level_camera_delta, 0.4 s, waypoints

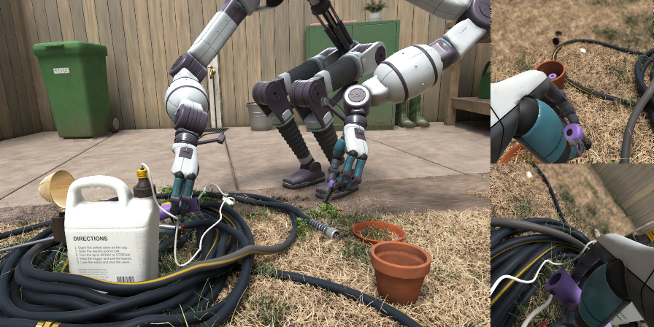R -188 331 913, -22 98 -4, 5 -3 -100, 27, tips 21 33 152, 28 81 154, 6 81 154. L 244 294 962, -43 90 3, -22 -14 97, 25, tips 22 -35 153, 30 -80 154, 6 -81 154. Camera 494, -1 23 97, 100 4 0

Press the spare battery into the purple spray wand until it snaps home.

R500499500500499500485t501546480i500467486m500485494 L389498473509491547485t505455480i499529488m501517493
